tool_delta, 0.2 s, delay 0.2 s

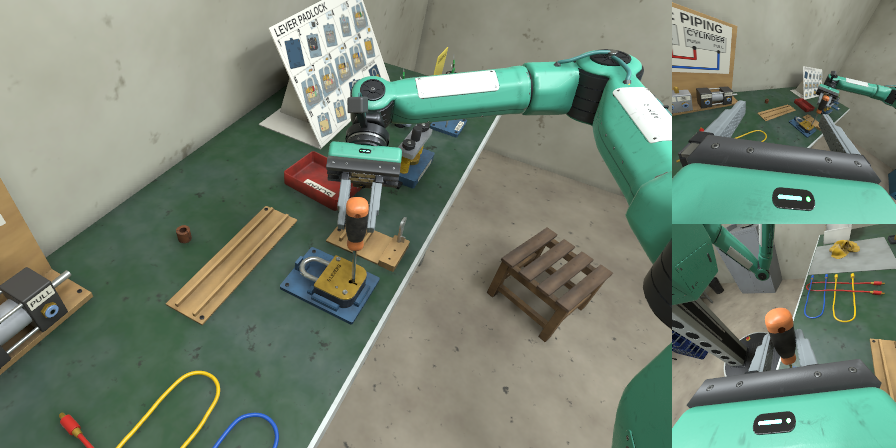R 64 471 488, -11 42 -90, -99 5 14, 32. L -84 359 66, -22 7 97, 96 -15 23, 110. Base. Camera 675, 5 70 71, 100 -7 0

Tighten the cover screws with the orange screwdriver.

R500502500528498487468 L500500500500500500500 B500500500
